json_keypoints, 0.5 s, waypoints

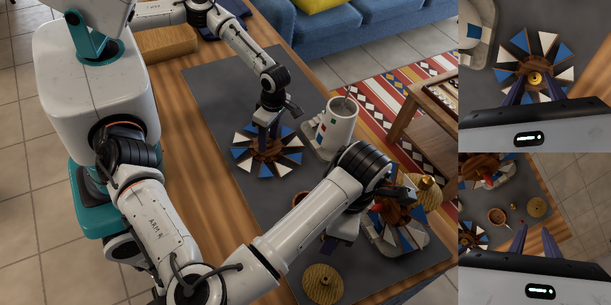R 380 -481 1069, 0 0 -100, -64 -76 0, 38. L 463 -69 877, 0 0 -100, -86 -51 0, 52. Base. Camera 78 -693 1770, 23 56 -79, 92 -38 -1
{"right": {"points": [379.4, -481.1, 1189.2, 398.3, -458.8, 1069.3, 360.7, -503.3, 1069.2]}, "left": {"points": [463.0, -69.2, 997.2, 432.1, -87.5, 877.1, 494.2, -50.4, 877.3]}, "base": [0.0, 0.0, 0.000]}

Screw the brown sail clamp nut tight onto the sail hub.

{"right": {"points": [379.5, -480.8, 1189.4, 398.5, -458.4, 1069.5, 360.9, -503.0, 1069.4]}, "left": {"points": [463.3, -68.3, 997.9, 465.7, -104.9, 878.1, 460.8, -32.8, 877.8]}, "base": [-0.5, 0.0, 0.000]}
